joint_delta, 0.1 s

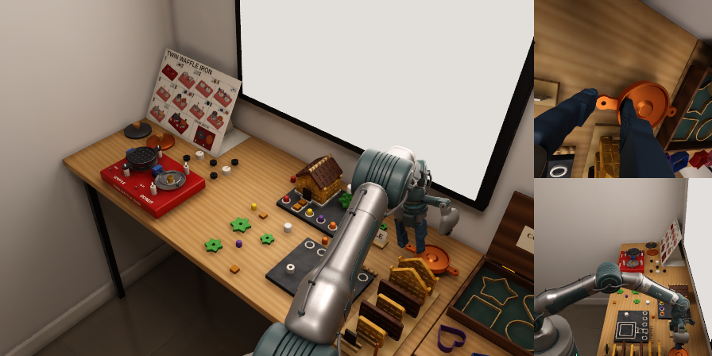R joints -18 62 66 -20 57 -156, 705 137 56, 3 -30 -95, 10 -95 30, 40. Torso joints 271. Base. Camera -306 -303 1139, 52 57 -63, 74 -68 0

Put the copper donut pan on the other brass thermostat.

R499442518506539486482 B500500500
